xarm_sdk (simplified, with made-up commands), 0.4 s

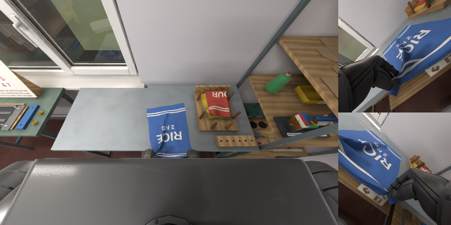R 209 -120 29, 18 0 -98, 98 0 18, 0, tips 11 32 105, 20 40 105, 2 41 105, -8 36 47, -18 35 42. L 210 105 29, 18 0 -98, -98 1 -18, 0, tips 12 -29 105, 22 -40 105, 2 -42 105, -8 -36 47, -18 -35 43. Base. Head 0 62. Camera 112 0 761, 47 0 -88, 0 -100 0
right.set_servo_cartesian([209.4, -120.5, 29.0, 169.7, -0.1, 89.8])
right.set_gripper_position(0)
right.move_thumb(11.2, 32.2, 105.1)
right.move_index(20.3, 39.8, 104.7)
right.move_middle(2.1, 40.8, 105.5)
right.move_ring(-8.1, 35.8, 46.9)
right.move_little(-18.3, 35.2, 42.3)
left.set_servo_cartesian([210.3, 104.5, 28.6, -169.6, 0.0, -90.5])
left.set_gripper_position(0)
left.move_thumb(11.5, -29.4, 104.8)
left.move_index(22.1, -39.9, 104.8)
left.move_middle(2.1, -42.2, 105.4)
left.move_ring(-8.4, -36.0, 46.8)
left.move_little(-18.1, -34.8, 42.7)
base.move(0.0, 0.0, 0.0)
head.move(0.0, 61.9)

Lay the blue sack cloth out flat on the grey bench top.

right.set_servo_cartesian([205.6, -119.6, 27.1, 170.1, -0.1, 89.8])
right.move_thumb(14.9, 53.8, 96.5)
right.move_index(16.0, 29.8, 99.8)
right.move_middle(4.2, 32.1, 101.0)
right.move_ring(-8.2, 35.4, 47.2)
right.move_little(-17.9, 34.4, 42.9)
left.set_servo_cartesian([207.2, 104.5, 26.7, -169.9, 0.2, -90.5])
left.move_thumb(15.1, -50.2, 96.9)
left.move_index(17.3, -31.6, 101.1)
left.move_middle(4.1, -33.5, 100.5)
left.move_ring(-8.9, -35.5, 47.3)
left.move_little(-17.5, -34.0, 43.3)
base.move(0.0, -0.1, 0.0)
